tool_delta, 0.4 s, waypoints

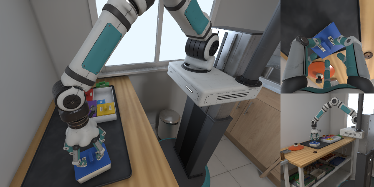R -187 439 278, 0 100 0, 48 0 -88, 66, tips 0 -42 147, 39 -13 147, 24 33 146, -24 33 146, -39 -12 147. Base. Camera 1428, 0 55 84, 100 -1 0

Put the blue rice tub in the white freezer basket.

R497505510499500500501i500500500m501500500r499501500l500500500 B500500500
